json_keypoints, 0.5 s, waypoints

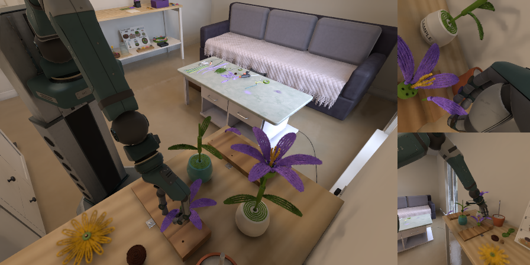R 647 -221 959, 1 -31 -95, 100 4 -1, 19, tips 16 29 124, 24 62 126, 7 63 126. Base. Camera 823 -403 1443, -35 66 -66, 88 47 -1
{"arm": {"points": [646.5, -183.7, 1072.5, 627.9, -221.9, 958.7, 666.6, -220.3, 958.4], "thumb": [15.5, 28.9, 124.3], "index": [23.7, 62.3, 125.8], "middle": [6.7, 63.0, 125.6]}, "base": [0.0, 0.0, 0.000]}

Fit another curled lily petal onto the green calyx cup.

{"arm": {"points": [644.5, -174.1, 1068.0, 628.8, -212.0, 953.8, 664.4, -210.4, 953.9], "thumb": [15.6, 31.1, 123.8], "index": [23.5, 60.8, 125.5], "middle": [6.7, 62.5, 125.4]}, "base": [0.2, 0.0, 0.000]}
